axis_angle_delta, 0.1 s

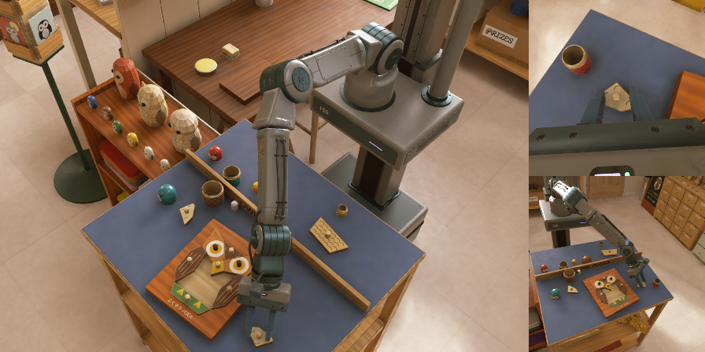R 775 295 31, 50 35 -79, 57 -82 -1, 34. Camera 1076 624 1144, -43 -45 -78, -73 68 1

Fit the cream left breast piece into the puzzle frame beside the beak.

position: -0.1 0.0 0.1; gripper: 0.0
